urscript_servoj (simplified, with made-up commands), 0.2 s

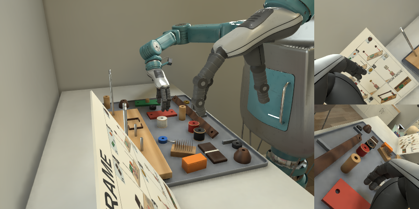R joints 99 61 -97 108 115 -57 -55, 458 -205 53, 0 0 -100, -2 100 0, 66, tips 15 6 124, 21 88 125, 4 88 125. L joints 130 70 -93 119 82 -82 50, 502 306 257, 0 0 -100, -100 0 0, 96, tips 15 12 123, 21 -106 124, 4 -106 125. Torso joints 211. Base. Camera 709 595 384, -26 -89 -37, -96 28 -1
right: servoj([1.7239, 1.0644, -1.6889, 1.8816, 2.0076, -0.9871, -0.9588])
right: rq_move(79)
right: set_thumb([0.015, 0.006, 0.124])
right: set_index([0.021, 0.088, 0.125])
right: set_middle([0.004, 0.088, 0.125])
left: servoj([2.2765, 1.2193, -1.6224, 2.0825, 1.4258, -1.4242, 0.8753])
left: rq_move(0)
left: set_thumb([0.015, 0.012, 0.123])
left: set_index([0.021, -0.106, 0.124])
left: set_middle([0.004, -0.106, 0.125])
set_torso([0.211])
set_base([0.000, 0.000, 0.0000])

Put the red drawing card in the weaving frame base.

right: servoj([1.6811, 1.0526, -1.6966, 1.8632, 1.9883, -0.9545, -0.9809])
right: rq_move(78)
